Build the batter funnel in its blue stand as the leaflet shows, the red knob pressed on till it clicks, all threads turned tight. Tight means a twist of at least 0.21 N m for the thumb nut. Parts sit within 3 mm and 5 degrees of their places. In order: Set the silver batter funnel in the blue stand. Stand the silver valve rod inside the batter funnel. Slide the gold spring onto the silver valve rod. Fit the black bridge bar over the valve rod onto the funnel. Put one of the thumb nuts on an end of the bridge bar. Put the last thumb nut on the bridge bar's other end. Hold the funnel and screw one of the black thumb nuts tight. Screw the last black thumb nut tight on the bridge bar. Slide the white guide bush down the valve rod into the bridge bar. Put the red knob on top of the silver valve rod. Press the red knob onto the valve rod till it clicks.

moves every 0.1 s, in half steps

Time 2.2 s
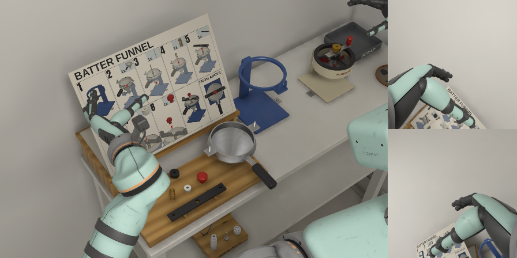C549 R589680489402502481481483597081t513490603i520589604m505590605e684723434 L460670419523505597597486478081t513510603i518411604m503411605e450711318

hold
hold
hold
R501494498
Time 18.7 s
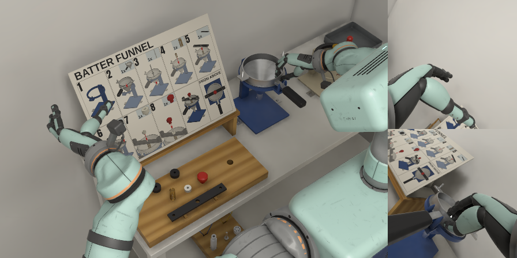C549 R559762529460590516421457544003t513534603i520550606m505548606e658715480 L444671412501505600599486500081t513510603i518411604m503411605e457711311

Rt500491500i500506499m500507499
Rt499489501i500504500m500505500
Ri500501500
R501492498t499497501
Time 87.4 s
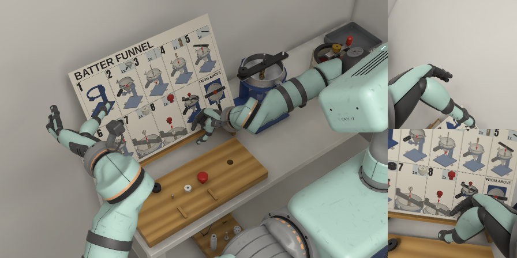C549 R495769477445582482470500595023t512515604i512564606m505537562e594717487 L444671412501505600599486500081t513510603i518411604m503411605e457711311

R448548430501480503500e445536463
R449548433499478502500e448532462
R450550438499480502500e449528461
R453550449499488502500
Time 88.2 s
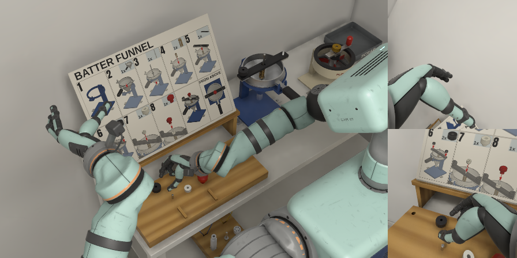C549 R474790456448581472453500588023t512515604i512564606m505537562e575730470 L444671412501505600599486500081t513510603i518411604m503411605e457710311

hold
hold
hold
hold
hold
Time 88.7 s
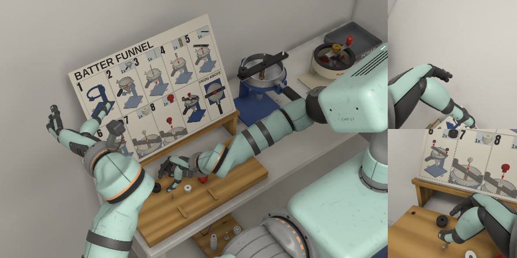C549 R474790456448581472453500588023t512515604i512564606m505537562e574730470 L444671412501505600599486500081t513510603i518411604m503411605e457710311

R493508505
R482520510
R482522508
R485518503
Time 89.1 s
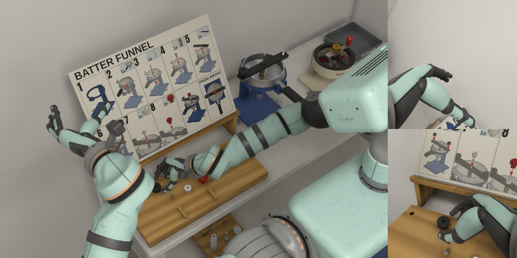C549 R471795457448581472453500588023t512515604i512564606m505537562e571732466 L444671412501505600599486500081t513510603i518411604m503411605e457710311

R488514500
R492512498e483500481
R497506498
hold
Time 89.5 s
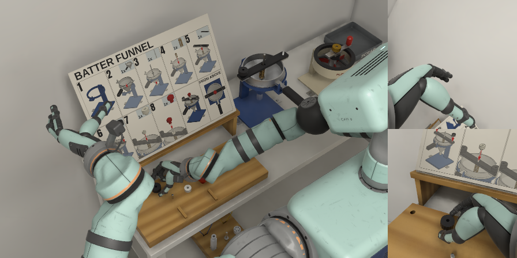C549 R468798457448581472453500588023t512515604i512564606m505537562e568732462 L444671412501505600599486500081t513510603i518411604m503411605e457710311

hold
Rt500503500i500497500
Rt500508500i500491500
Rt501503500i501497500
Rt501507499i501493499m500500499
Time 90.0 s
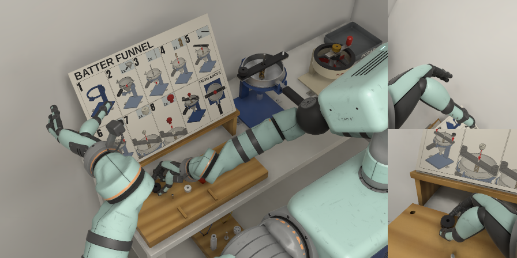C549 R468798457448581472453500588015t512520604i513559606m505537562e568732462 L444671412501505600599486500081t513510603i518411604m503411605e457710311

Rt500502500i500495500m500500501
Rt500503500m500500501
Rt500501500i500499500
Rt501505499i501495498m500500498
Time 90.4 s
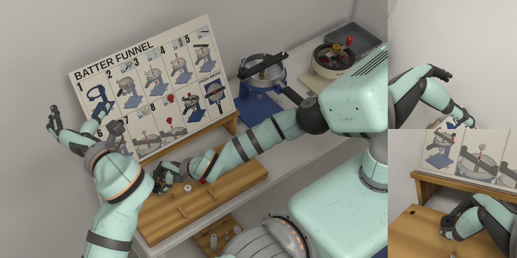C549 R468798457448581472453500588013t513520605i513557606m505536563e568732462 L444671412501505600599486500081t513510603i518411604m503411605e457710311

Rt501509498i502491497
Rt501510497i501491497m500500497
Rt501511497i501490497m500500497
hold
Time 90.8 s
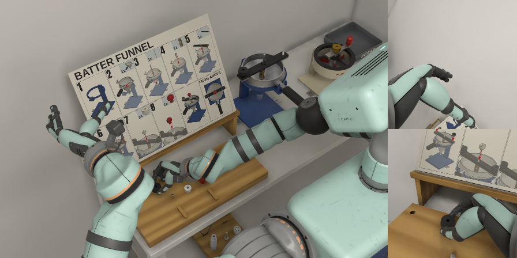C549 R468798457448581472453500588012t513522604i513556605m505537560e568732462 L444671412501505600599486500081t513510603i518411604m503411605e457710311

Rm500500497
hold
hold
R503476499t500510498m500500497
R504456500
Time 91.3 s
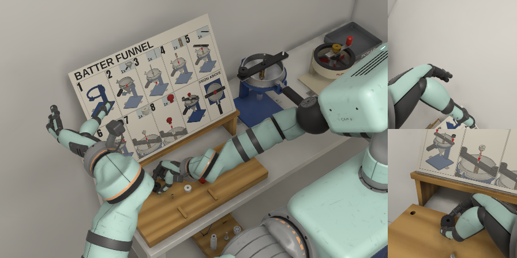C549 R468796457448581472453500588012t513522604i513556605m505537557e569731463 L444671412501505600599486500081t513510603i518411604m503411605e457710311

R514454508500504500500
R527458518500506500500m500500498
R545458533500510500500e538482546
R564456549500516500500e554482555
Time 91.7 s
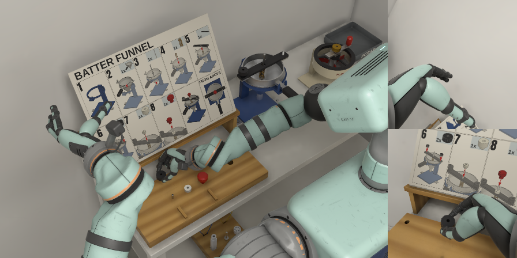C549 R474787462447581475458500591012t512522604i513556605m505537554e575728472 L444671412501505600599486500081t513510603i518411604m503411605e457710311

R574456555500518500500i501490498m500501499e564484553
R578456557500520500500e567482548
R577454559500520500500e565480543
R577456559500520500500e573492533
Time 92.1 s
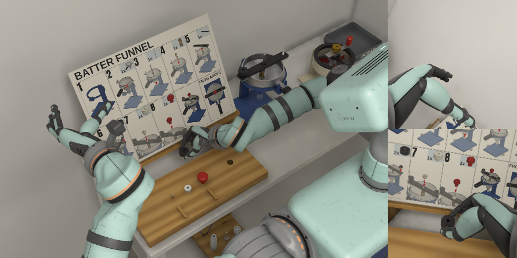C549 R490777475444581483471500596012t512522604i513556605m505538553e590724483 L444671412501505600599486500081t513510603i518411604m503411605e457711311

R577458559500520500500e575502526
R577456559500520500500
R577456559500520500500
R577456559500520500500e568472522
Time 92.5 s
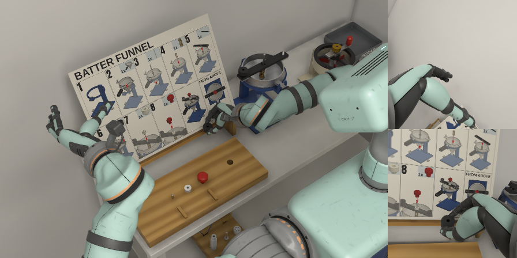C549 R506768488442581492486500599012t512522604i513556605m505538553e606722488 L444671412501505600599486500081t513510603i518411604m503411605e457711311

R577456559500520500500e565464520
R575456558500520500500e564464514
R577456559500520500500e564464510
R577456559498520499500e563462507
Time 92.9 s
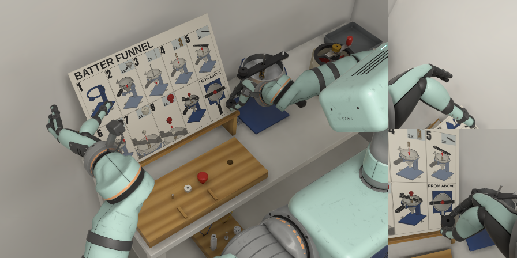C549 R523758501441581501501500600012t512522604i513556605m505538553e621714492 L444671412501505600599486500081t513510603i518411604m503411605e457711311

R576458561500522500500e558462504
R575460562500524500500
R572464567501522498500
R569468573501518498500
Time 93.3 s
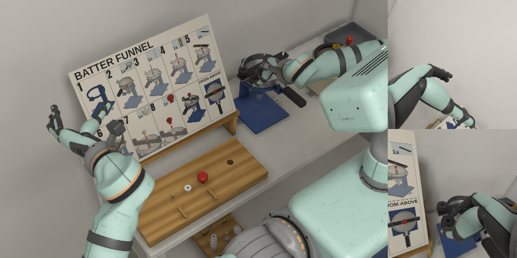C549 R539750516442581511518500598012t512522604i513556605m505538553e634706492 L444671412501505600599486500081t513510603i518411604m503411605e457711311

R565476575500518500500
R563480579500518500500e535472492
R561486582500518500500e525476494
R556490582500518500500e517488494
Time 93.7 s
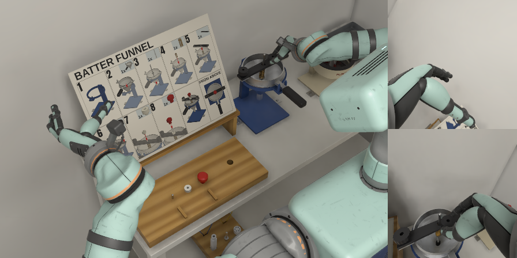C549 R553746534444581518531500595012t512522604i513556605m505538553e643700490 L444671412501505600599486500081t513510603i518411604m503411605e457711311

R549498570501516498500e512498495
R538506557503512499500e505500499
R526514538
R516518521500502500500
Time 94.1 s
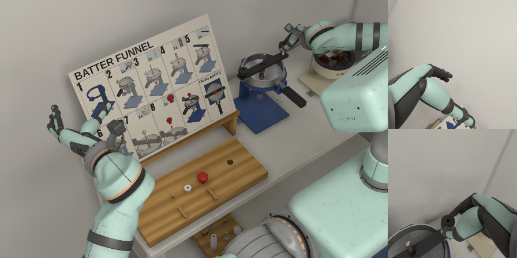C549 R561748548446581523539500592012t512522604i513556605m505538553e644700489 L444671412501505600599486500081t513510603i518411604m503411605e457711311

R509512508
hold
hold
hold
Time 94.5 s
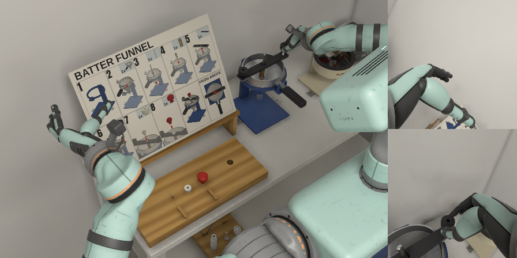C549 R562750549446581523539500592012t512522604i513556605m505538553e645700489 L444671412501505600599486500081t513510603i518411604m503411605e457711311

R499502497502500501500
R498508496503500502500
R499508497
R501508498
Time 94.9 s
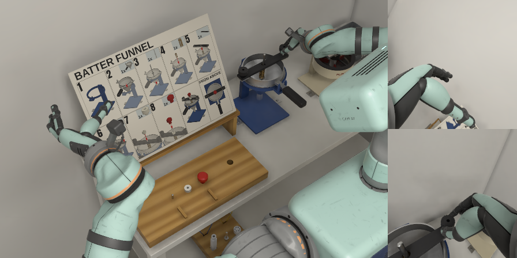C549 R562752549445580524539499592012t512522604i513556605m505538553e644702489 L444671412501505600599486500081t513510603i518411604m503411605e457711311

R501508498
R501508498
R501504498
hold
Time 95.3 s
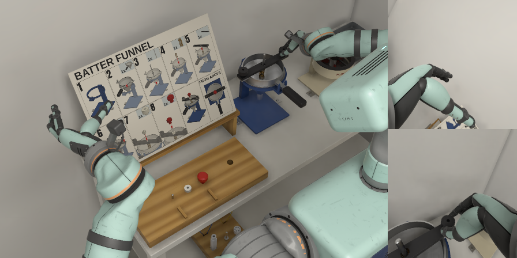C549 R562753549445580524539499592013t512522604i512557605m505538553e644703489 L444671412501505600599486500081t513510603i518411604m503411605e457711311

hold
Rt501508498i501492498
Rt500503499i500497499
Rt500499500i500501500
Rt500499500i500501500
Rt500498500i500502500
Rt500498500i500502500
Rt500495500i500506500m500500501
Ri500505500m500499505
Rt501497500m500498506
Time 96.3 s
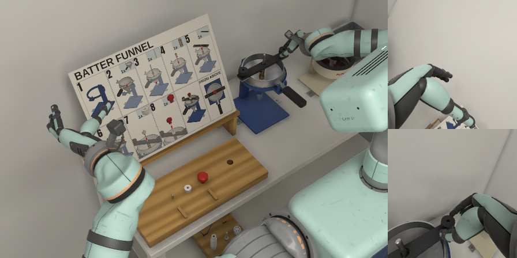C549 R562753549445580524539499592021t512516604i512563605m505537555e644703489 L444671412501505600599486500081t513510603i518411604m503411605e457711311

Rm500499506
R502496497t501498500i501501500m500500505
R507482495
R513466494i500501500
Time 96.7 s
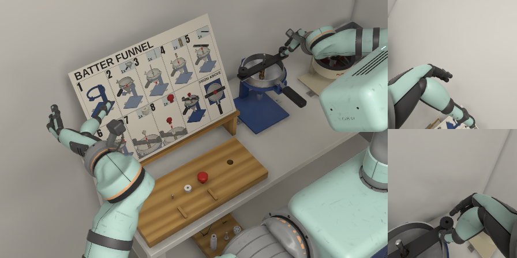C549 R563751548445580524539499592023t513515604i513564605m505536561e645702489 L444671412501505600599486500081t513510603i518411604m503411605e457711311

R514458492m500500501
R513454494m500500501
R506460497
R501472498
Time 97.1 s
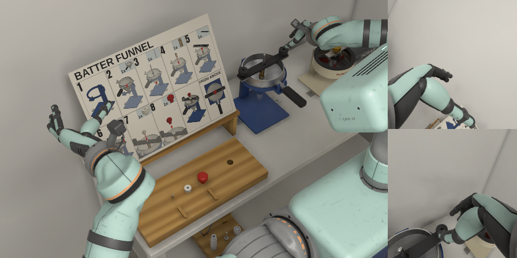C549 R565743547445580524539499592023t513514604i512564605m505536562e648697488 L444671412501505600599486500081t513510603i518411604m503411605e457711311

hold
R503494499
hold
hold
hold
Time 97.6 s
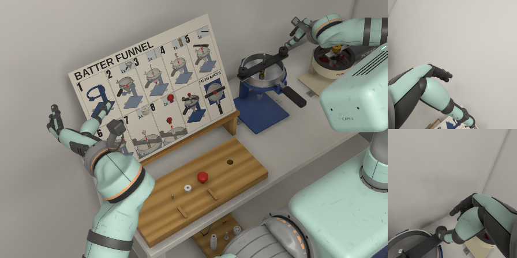C549 R565742547445580524539499592023t513514604i512564605m505536562e648697488 L444671412501505600599486500081t513510603i518411604m503411605e457711311

Rt500497501i501504501m500500504
Rt500490501i503512501m499504519
Rt500482500i504517500m499520535
Rt500479499i505517499m499546538
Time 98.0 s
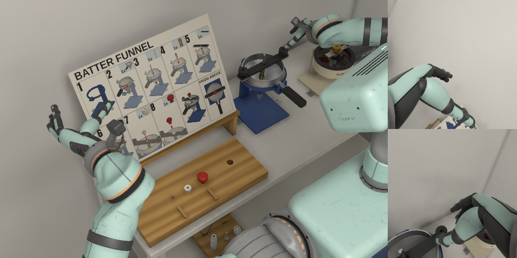C549 R565742547445580524539499592046t513502605i515578606m504544589e648697488 L444671412501505600599486500081t513510603i518411604m503411605e457711311

Rt500483498i505514498m500546525
Rt500491498m502536508
Rm501517500
hold
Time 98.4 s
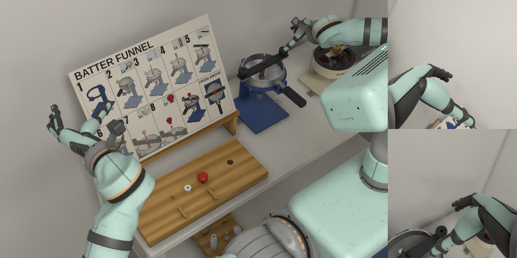C549 R565742547445580524539499592081t513490603i520589604m505588605e648697488 L444671412501505600599486500081t513510603i518411604m503411605e457711311

hold
hold
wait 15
R500498500502492497500t500510502i500495501m500495500 L508496510498504508500t500495501i500505501m500505500
R500498500506482494500t500516502i500490501m500489500 L516492523494508518500t500490501i500510501m500511500
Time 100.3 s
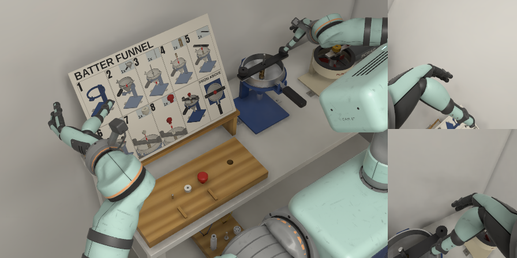C549 R564742547446581523535497594080t513494604i520586605m505587605e648697488 L445671414502507600599490498081t513508604i518414605m503413605e456710312

R502498501507474492500t500516501i500488500m500488500 L523490532494512526500t500489501i500512501m500512500
R500500500507468492500t500511500i500489500m500488500 L526490538493514531500t500487500i500512500m500512500
R500500500508466491500t500510500i500489500m500488500 L529490542492514530500t500489500i500511500m500512500
R500498500508466491500t500506500i500489500m500488500e506486497 L529490542491514532500t500496500i500502500m500502500
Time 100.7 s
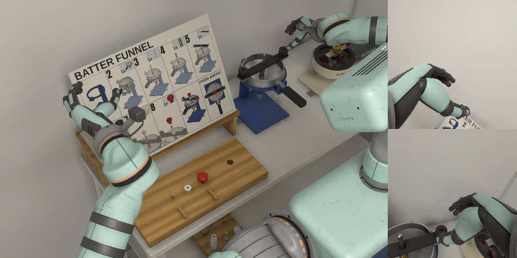C549 R564743548447584514511490599049t513509605i520571606m505571605e651696487 L451669423510514598599512488052t513494605i518429606m503428605e453705316

R500498500508466491500t500505500i501500500m501500500 L530492543491516532500t501478498i500514499m500508499
R500498500508466491500t500509499i500499500m500500499 L534494545491516532500t500496500i500503500m500504500
R499498502508466491500t500502500i500497500m500497500 L535498546492516533500t501483498i500511499m500508499
R499500502508466491500t500501500i500496500m500495500 L539500548492516533500t499506500i500497500m500501500
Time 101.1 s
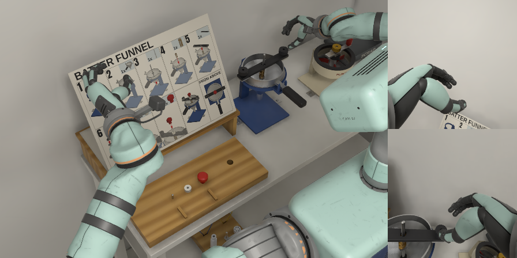C549 R564743548451587506484485598039t513515604i520567606m505568605e652693486 L458669434517524596590535475033t513481604i518437605m504434605e450697321

R498500499508466491500i500499500m500499500 L540502551492516530500
R498498499508466491500t500501500i500499500m501500500 L541504552492514530500
R500498500508466491500t500499500i500498500m500498500 L544508551491514532500
R500498500508466491500 L549512552491516532500t500502500
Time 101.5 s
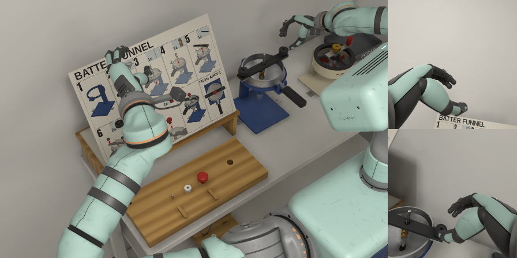C549 R563744548457590499458481589038t513515605i520565606m506566605e651690486 L468672446520535591576553463043t512488604i518433605m504433605e446696334

R498498499509468489500t500499500 L553514552491516532500
R498498499509468489500 L555516553491516532500
R498498499508466491500 L557520554491516532500
R497500498508464491500 L559524553491516532500
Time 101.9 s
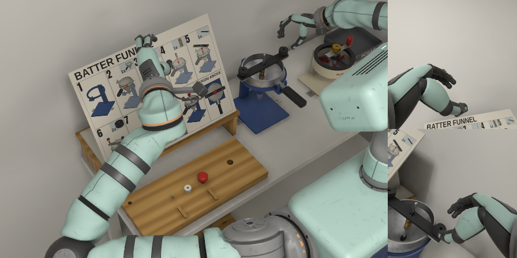C549 R563744548465593495436480574038t513514605i520565606m505564605e649691488 L479677458520547586557566451044t512489604i518433605m504433605e444699350

R497500498509464489500 L565526552492516533500e503508574
R498498499508466491500 L566530550493516531500e509504572
R498498499508466491500 L567532548492516530500
R498498496508466491500 L568534547491516532500
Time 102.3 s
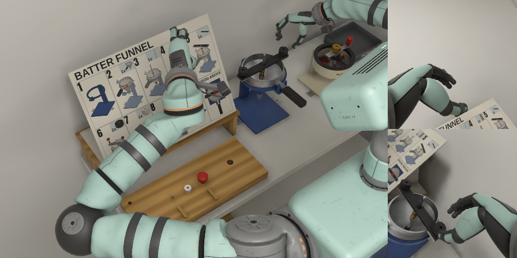C549 R563745549474596492417482553038t513514605i520564606m505564605e645696489 L494685470517557581533574441044t512489604i518433605m504433605e446700366

R496498495510466492500 L569538545491514532500
R497500498508466491500 L571540541491514532500
R497500498509466489500 L575544539491516532500
R498498496509466489500 L574546536492516530500e529496566
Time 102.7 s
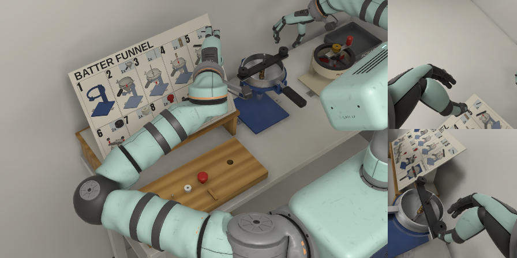C549 R562745549483598492405486529038t513514605i520564606m505564605e639700491 L510695480511566575507574434044t512489604i518433605m504433605e451702382

R498498496508468491500e462500510 L574546532492516530500e531492562
R498498496508468491500 L575548530491516532500e535494562
R497496498509466489500 L574548527491514532500e540494563
R498500496509466489500 L571550525492514530500e539494555
